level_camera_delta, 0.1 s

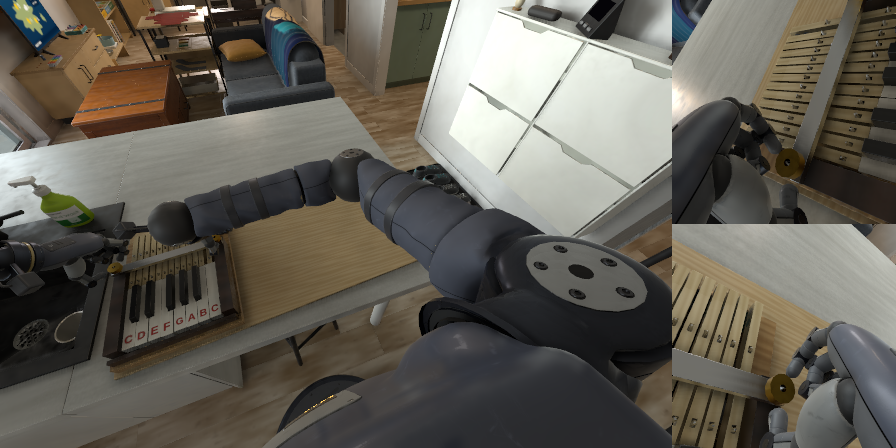R -289 513 350, 0 100 0, -13 0 99, 18, tips 17 23 106, 17 70 108, 7 43 73, -10 41 63, -22 40 58. L -506 511 269, 0 100 1, -36 1 -93, 18, tips 17 -24 106, 17 -70 108, 7 -43 74, -10 -40 66, -21 -39 59. Base. Camera 1497, 0 79 62, 100 0 0

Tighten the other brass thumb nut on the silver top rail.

R500500500t500500500i500500500m500500500r500500502l500500501 Lt500500500i500500500m500500500r500500500l500500500
